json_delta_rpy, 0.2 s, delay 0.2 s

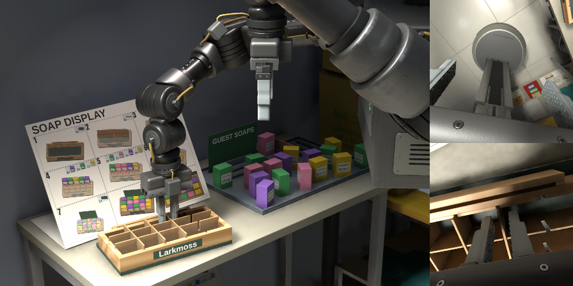R 550 -214 53, 1 -1 -100, -81 -58 0, 20. L 313 51 428, 0 0 -100, 0 -100 0, 110. Base. Camera 259 1253 821, 11 -92 -36, -99 -11 -2

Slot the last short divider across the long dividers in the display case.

{"right": {"position": {"x": -10.1, "y": -17.2, "z": 24.7}, "rotation": {"roll": 0.1, "pitch": 0.0, "yaw": -3.0}}}
